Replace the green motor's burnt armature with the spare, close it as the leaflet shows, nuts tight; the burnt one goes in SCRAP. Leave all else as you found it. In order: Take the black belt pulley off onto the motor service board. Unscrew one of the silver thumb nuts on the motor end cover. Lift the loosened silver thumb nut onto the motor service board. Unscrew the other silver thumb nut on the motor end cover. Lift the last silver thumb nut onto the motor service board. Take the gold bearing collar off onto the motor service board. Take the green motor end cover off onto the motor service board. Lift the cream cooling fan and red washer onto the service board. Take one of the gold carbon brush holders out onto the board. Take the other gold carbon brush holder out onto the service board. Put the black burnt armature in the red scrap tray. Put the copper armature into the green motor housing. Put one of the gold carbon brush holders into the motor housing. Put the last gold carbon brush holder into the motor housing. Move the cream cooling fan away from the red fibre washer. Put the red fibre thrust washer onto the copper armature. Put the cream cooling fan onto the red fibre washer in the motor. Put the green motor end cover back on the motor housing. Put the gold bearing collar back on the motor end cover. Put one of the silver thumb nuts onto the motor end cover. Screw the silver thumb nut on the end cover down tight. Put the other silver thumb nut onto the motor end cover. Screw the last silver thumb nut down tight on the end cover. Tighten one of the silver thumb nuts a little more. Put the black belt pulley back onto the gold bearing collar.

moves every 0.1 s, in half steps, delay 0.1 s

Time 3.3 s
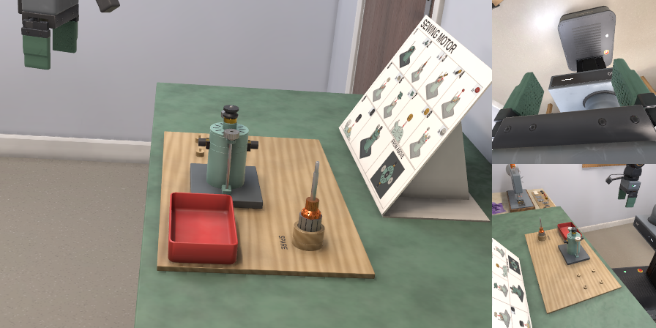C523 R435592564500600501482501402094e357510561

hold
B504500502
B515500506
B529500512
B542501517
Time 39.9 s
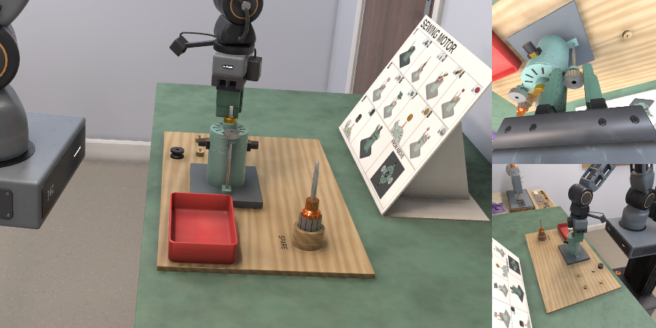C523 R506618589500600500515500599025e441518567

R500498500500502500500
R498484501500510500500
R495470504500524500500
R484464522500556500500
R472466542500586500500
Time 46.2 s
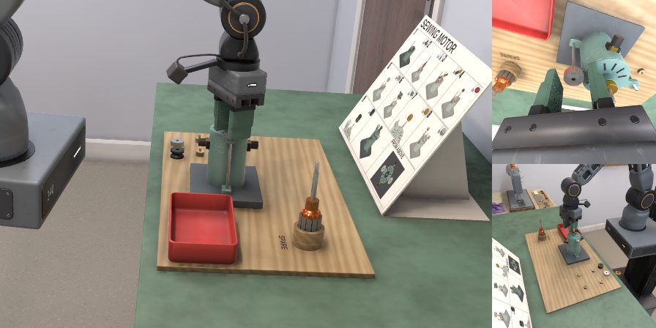C523 R508619566500600500449500586036e441517560

R500500500
R500500500500500500481
hold
R500500500
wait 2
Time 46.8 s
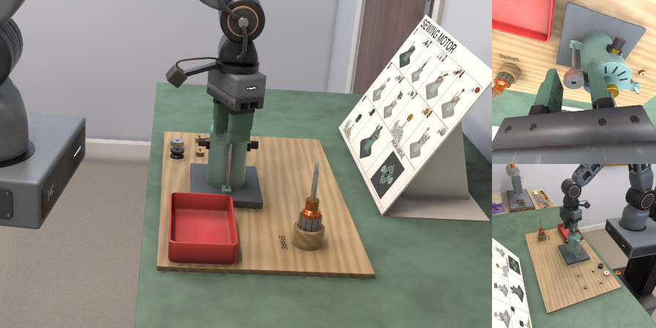C523 R508619565500600500449500586031e441517560

hold
hold
R500500500500500500492
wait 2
R500500500500450500500
R500500500500400500500
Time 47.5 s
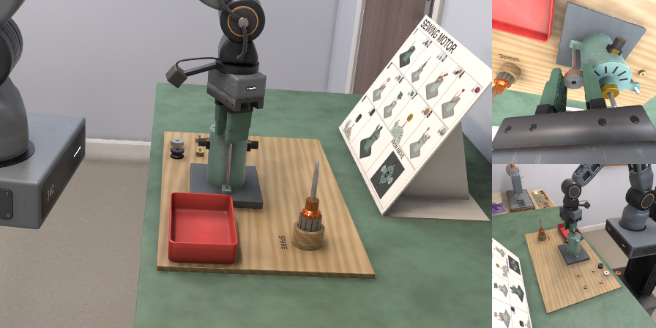C523 R508619565500600500449500586024e441517560

R500500500500380500500
R500500500500380500500
R500500500500378500500
R500500500500378500500
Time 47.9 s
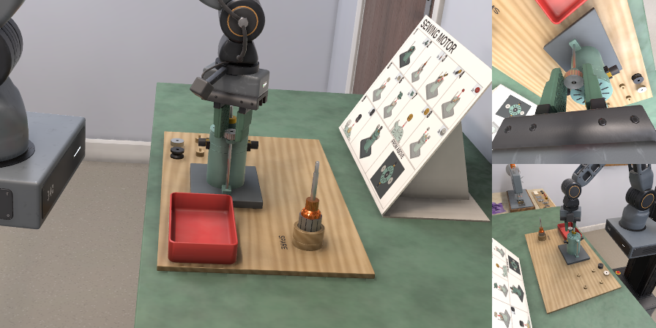C523 R508619565500600500403500524024e441517560

R500500500500378500500
R500500500500380500500
R500500500500380500500
R500500500500378500500
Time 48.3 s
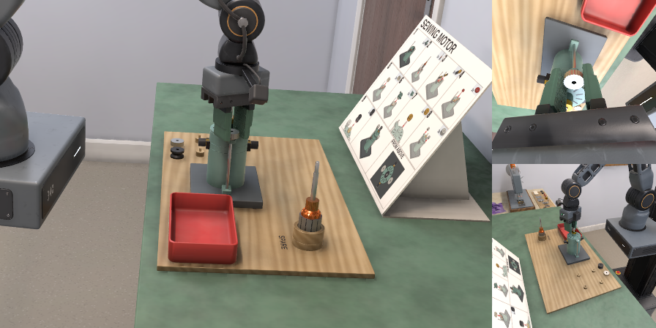C523 R508619565500600501421500439024e441517560

R500500500500380500500
R500500500500378500500
R500500500500378500500
R500500500500378500500
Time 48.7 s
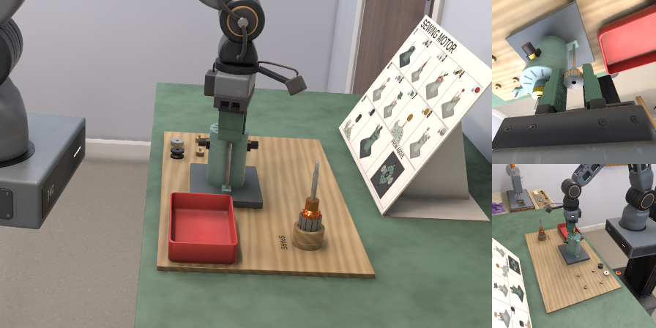C523 R508619565500600501510501400024e441517560

R500500500500378500500
R500500500500380500500
R500500500500378500500
R500500500500380500500
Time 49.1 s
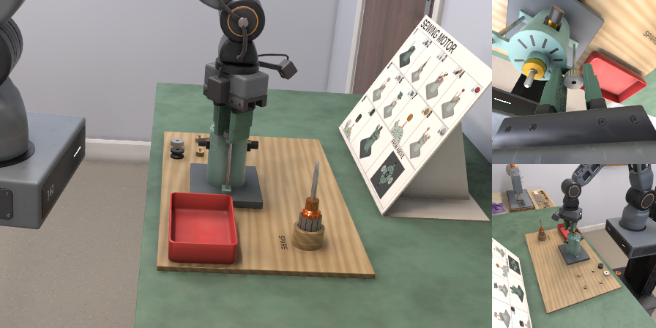C523 R508619565500600501577501437024e441517560

R500500500500378500500
R500500500500378500500
R500500500500378500500
R500500500500380500500
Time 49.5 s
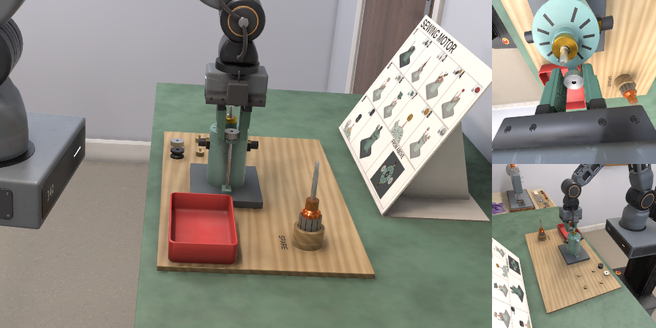C523 R508619565500600501598500521024e441517560

R500500500500378500500
R500500500500386500510
R500500500500428500508
R500500500500480500500
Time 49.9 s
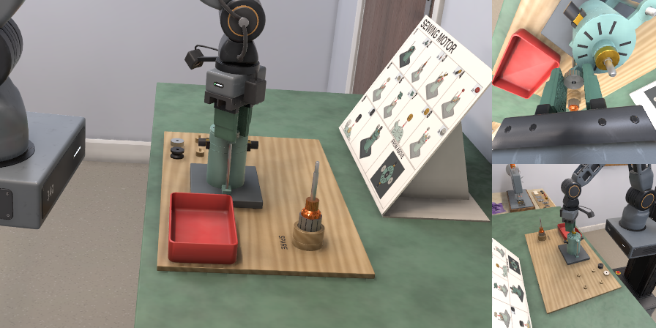C523 R508619565500600500547500588024e441517560

R500500500500544500500
R500500500500596500500
R500500500500618500500
R500500500500622500500
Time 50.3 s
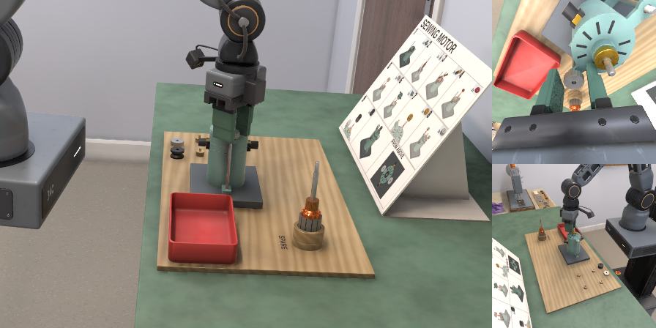C523 R508619565500600500574500567032e441517560

R500500500500622500500
R500500500500620500500
R500500500500620500500
R500498500500622500500
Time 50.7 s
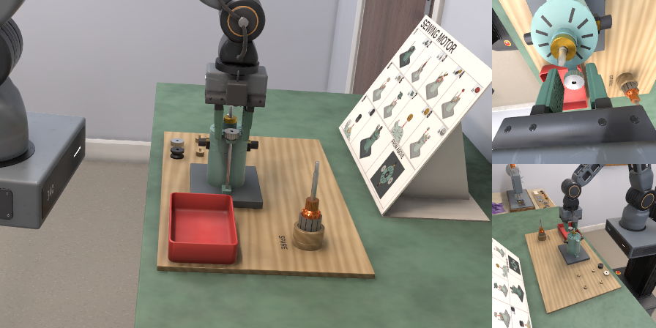C523 R508619565500600501600500496032e441517560

R500498500500620500500
R500500500500620500500
R500502500500622500500
R500500500500622500500
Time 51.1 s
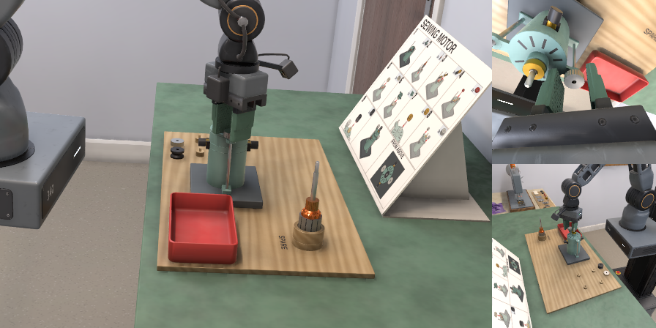C523 R508619565500600501559500419032e441517560

R500500500500622500500
R500500500500622500500
R500500500500620500500
R500500500500622500500
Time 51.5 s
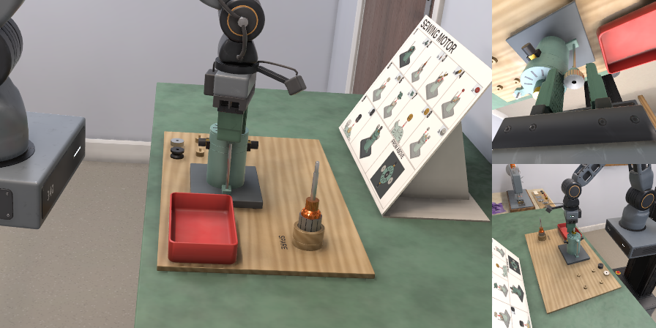C523 R508619565500600500474500403032e441517560

R500500500500622500500
R500500500500622500500
R500500500502620499500
R500500500502620499500
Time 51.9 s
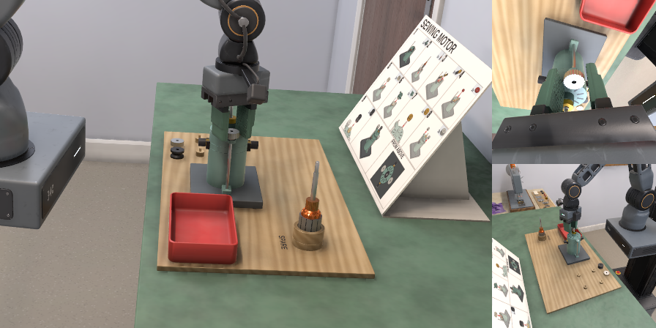C523 R508619566500600500404500471032e441517560

R500500500500620500500
R500500500500620500500
R500500500500622500500
R500498500500614500487
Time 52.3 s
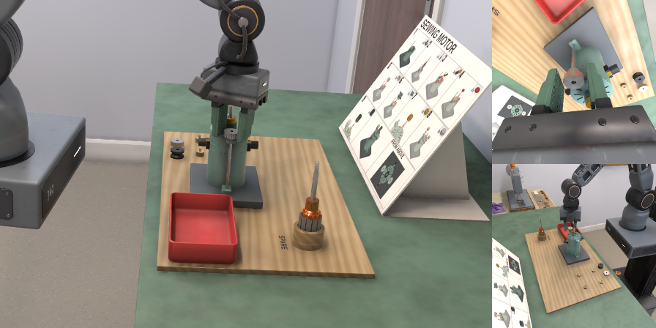C523 R508619566500600500411500546032e441517560

R500500500500572500500
R500500500500520500500
R500500500500456500500
R500500500500404500500
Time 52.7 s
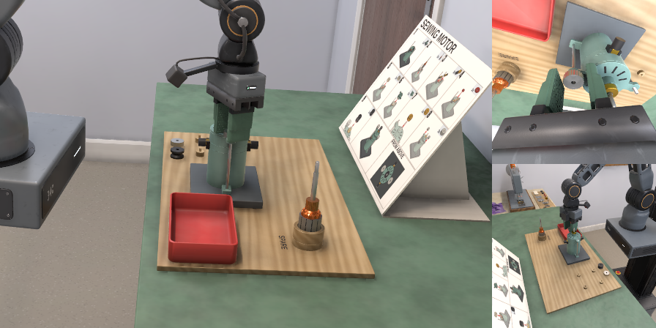C523 R508619566500600500447500585031e441517560

R500500500500382500500
R500500500500380500500
R500500500500378500500
R500500500500380500500
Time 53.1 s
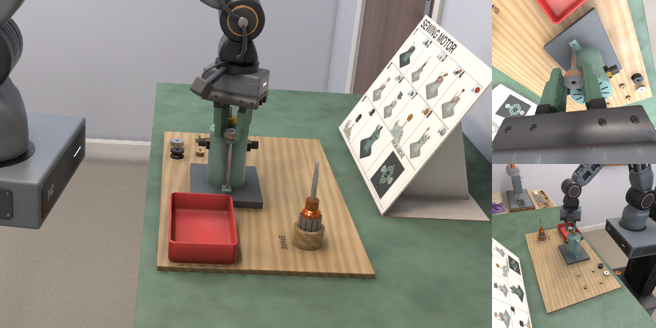C523 R508619565500600501403500523024e441517560

R500500500500378500500
R500500500500378500500
R500500500500380500500
R500500500500380500500
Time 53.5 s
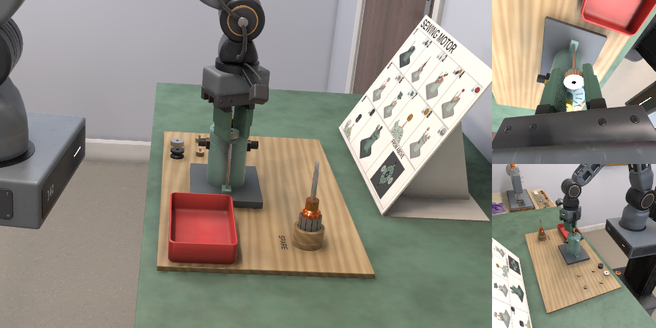C523 R508619565500600501421500438024e441517560

R500500500500378500500
R500500500500378500500
R500500500500380500500
R500500500500380500500
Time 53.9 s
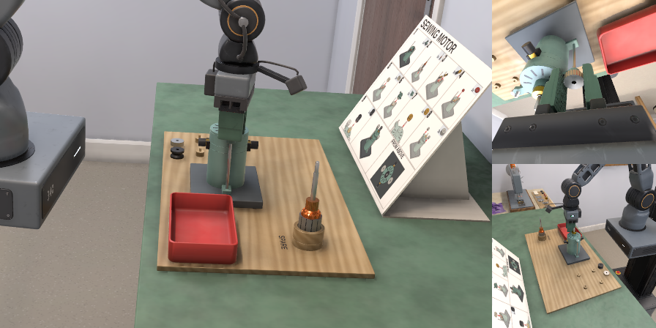C523 R508619565500600501510501401024e441517560

R500500500500378500500
R500500500500378500500
R500500500500380500500
R500500500500378500500
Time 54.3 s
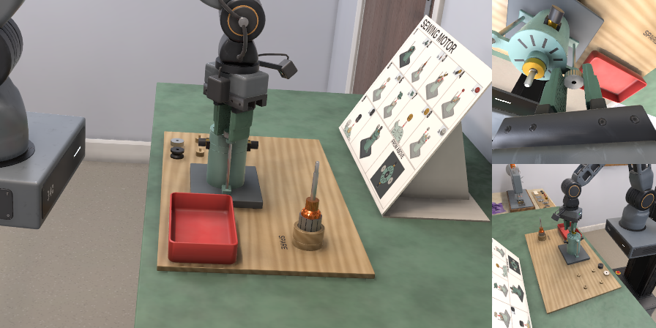C523 R508619565500600501577501436024e441517560

R500500500500378500500
R500500500500378500500
R500500500500378500500
R500500500500380500500
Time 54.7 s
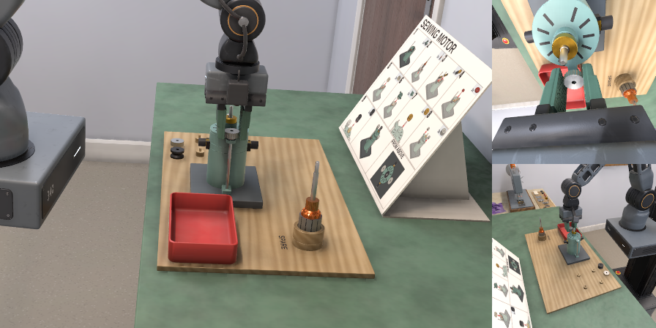C523 R508619565500600500598500521024e441517560

R500500500500380500500
R500500500500386500510
R500500500500426500508
R500500500500472500500
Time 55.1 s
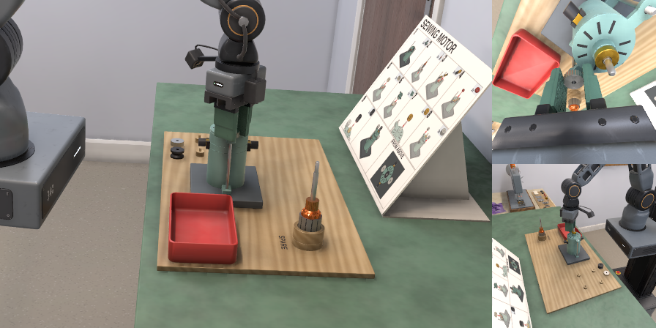C523 R508619565500600500541500591024e441517560

hold
R500500500500500500500
hold
hold
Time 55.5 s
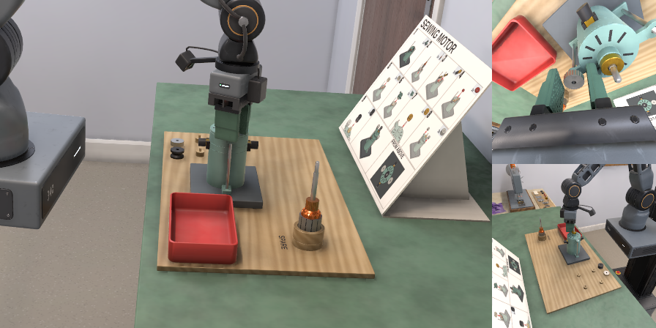C523 R508619565500600500536500593032e441517560

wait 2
R500500500500550500500
R500500500500600500500
R500500500500620500500
R500500500500620500500
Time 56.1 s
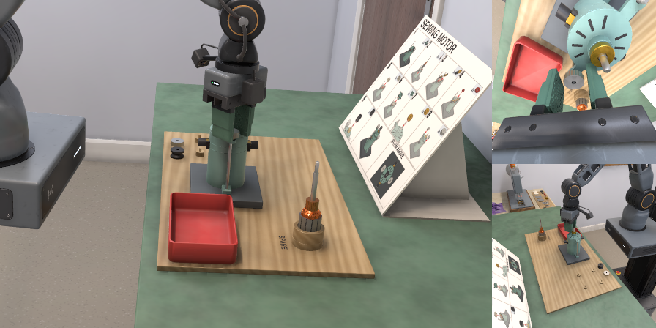C523 R508619565500600500574500567032e441517560

R500500500500620500500
R500500500500622500500
R500500500500622500500
R500500500500622500500
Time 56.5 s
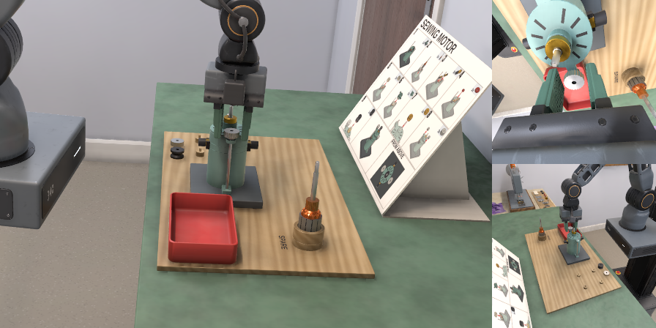C523 R508619565500600500599500485032e441517560

R500500500500622500500
R500500500500620500500
R500498500500622500500
R500498500500622500500
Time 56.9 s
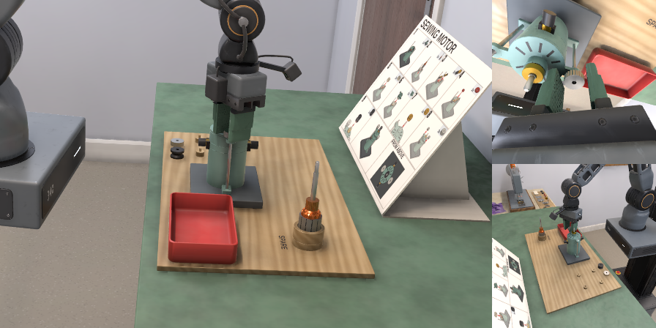C523 R508619565500600500550500413032e441517560

R500500500500620500500
R500500500500620500500
R500500500500622500500
R500500500500622500500
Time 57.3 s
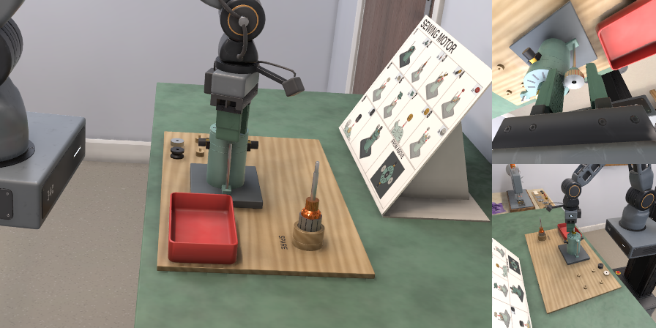C523 R508619566500600500453500412032e441517560

R500500500500620500500
R500500500500622500500
R500500500500620500500
R500500500500622500500
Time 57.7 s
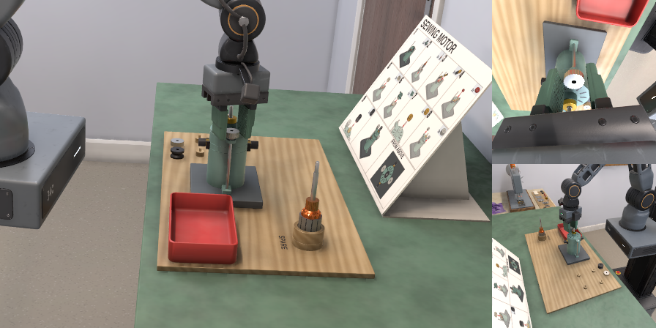C523 R508619566499600500402499481032e441517560

R500500500500622500500
R500500500500620500500
R500500500499622498500
R500500500499614498487
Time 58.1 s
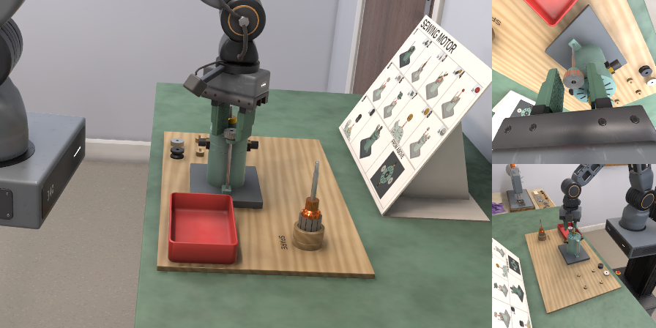C523 R508619566499600501417499556032e441517560

R500500500500572500500
R500500500500518500500
R500500500500454500500
R500500500500406500500
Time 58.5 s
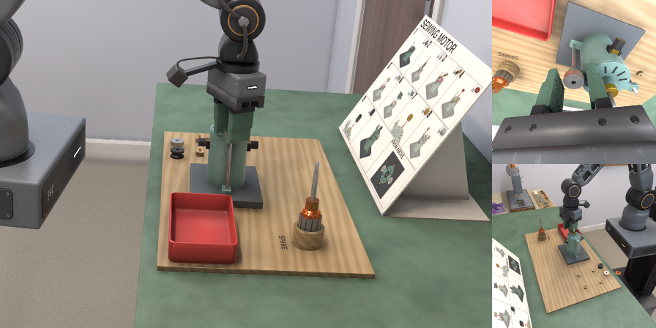C523 R508619566500600500443500582030e441517560

R500500500500384500500
R500500500500380500500
R500500500500378500500
R500500500500378500500
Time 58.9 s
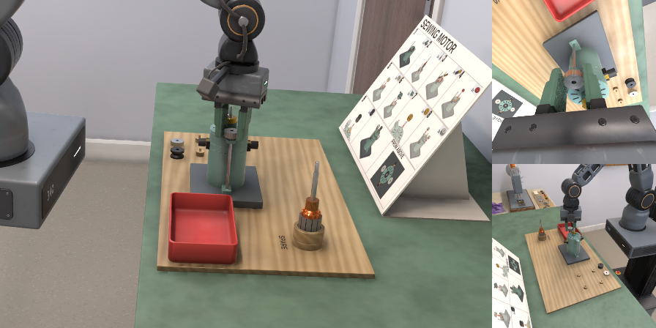C523 R508619566500600500401500513024e441517560

R500500500500378500500
R500500500500378500500
R500500500500378500500
R500500500500380500500
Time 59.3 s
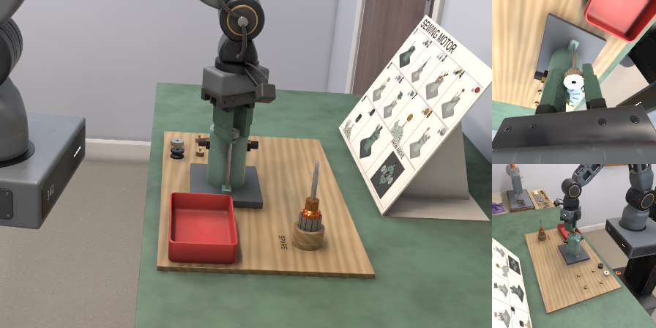C523 R508619565500600501429500430024e441517560

R500500500500380500500
R500500500500380500500
R500500500500378500500
R501500502500378500500
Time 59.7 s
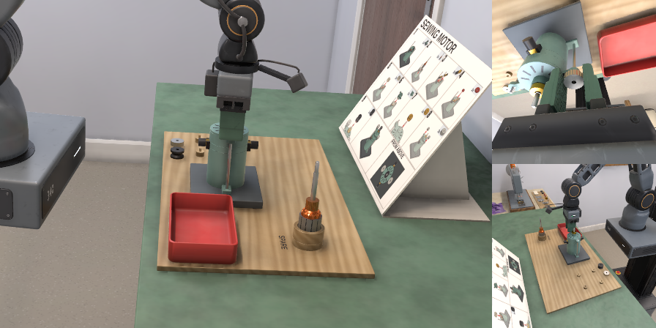C523 R508619565500600501510501400024e441517560

R501500502500378500500
R501500502500378500500
R501500502500380500500
R501500502500380500500
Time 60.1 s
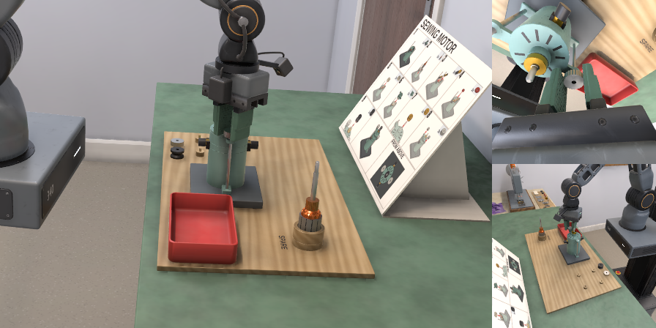C523 R508619565500600501589501455024e441517560

R501500502500378500500
R501500502500378500500
R501500502500378500500
R501500502500378500500
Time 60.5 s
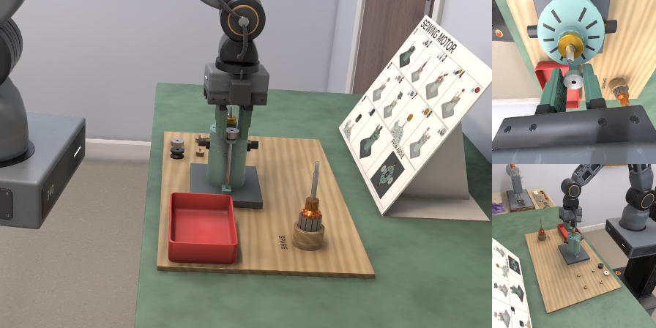C523 R508619565499600501591500542024e441517560

R498500501500378500500
R498500501500386500510
R498500501500428500508
R498500501500480500500
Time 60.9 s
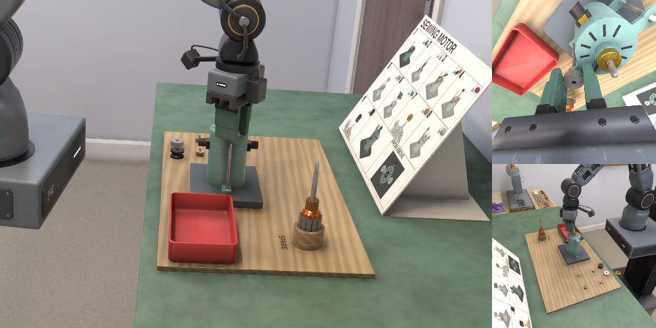C523 R508619565500600500538500593024e441517560

R498500501500544500500
R500500500500594500500
R502500499500618500500
R500500500500622500500
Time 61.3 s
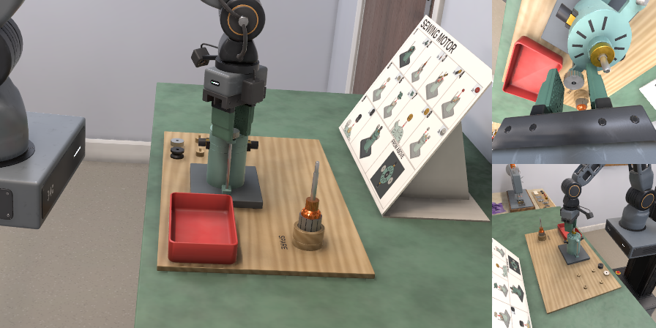C523 R508619566500600501574500568032e441517560

R500500500500622500500
R500498500500620500500
R500500500500620500500
R500500500500620500500
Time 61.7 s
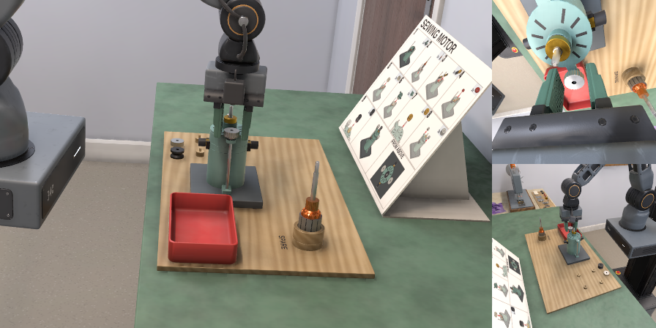C523 R508619566500600501599500485032e441517560

R500500500500622500500
R500500500500622500500
R500500500500622500500
R500500500500620500500
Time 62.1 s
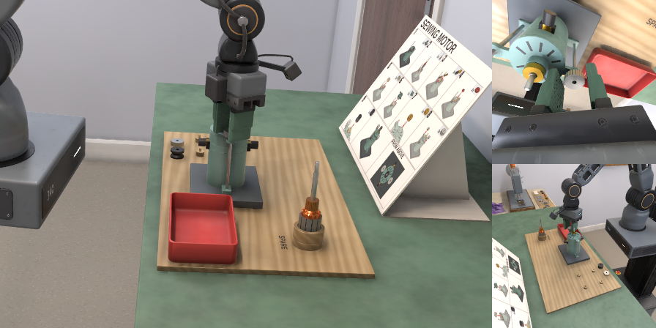C523 R508619566500600501549501413032e441517560

R500500500500620500500
R500500500500620500500
R500500500500622500500
R500500500500622500500
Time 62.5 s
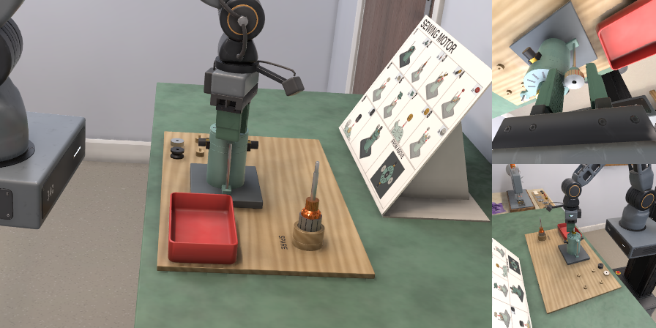C523 R508619566500600500463500407032e441517560

R500500500500622500500
R500500500500622500500
R500500500502622499500
R500500500502622499500
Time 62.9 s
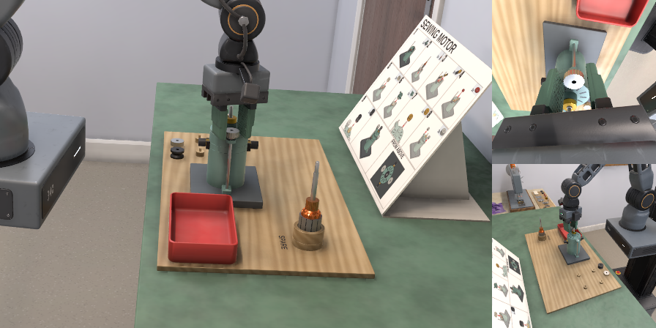C523 R508619566500600500404500471032e441517560

R500498500500622500500
R500500500500620500500
R500500500500622500500
R500500500500614500487
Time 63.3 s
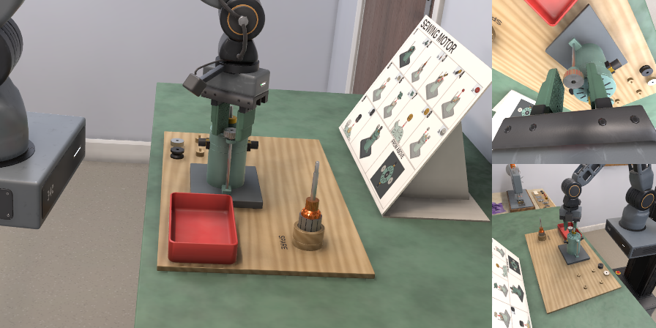C523 R508619566500600501417500556032e441517560

R500500500500572500500
R500500500500528500500
hold
hold
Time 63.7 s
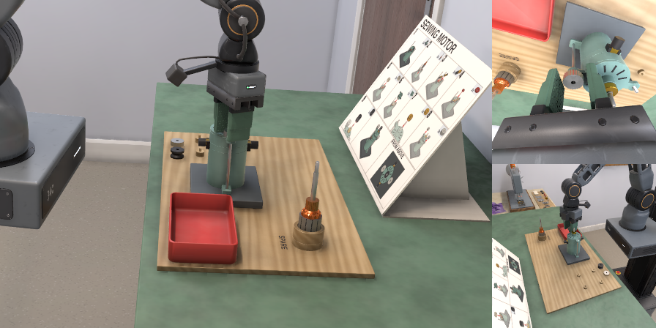C523 R508619566500600500449500586032e441517560

hold
hold
hold
hold
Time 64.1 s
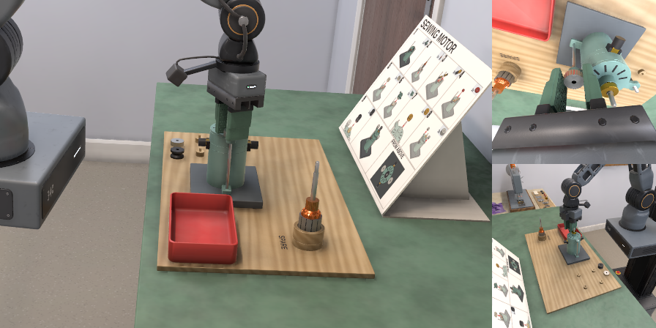C523 R508619565500600500449500586024e441517560

R500500500500450500500
R500500500500400500500
R500500500500380500500
R500500500500380500500
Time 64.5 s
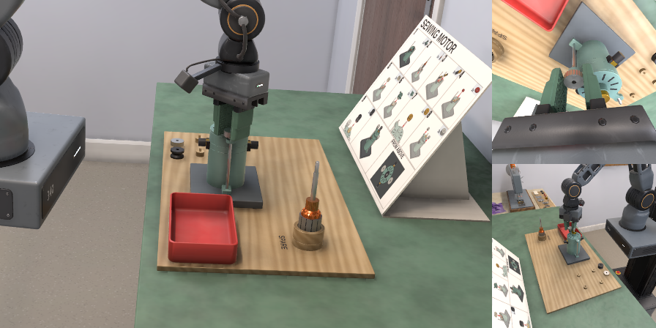C523 R508619565500600500416500554024e441517560

R500500500500378500500
R500500500500378500500
R500500500500378500500
R500500500500380500500
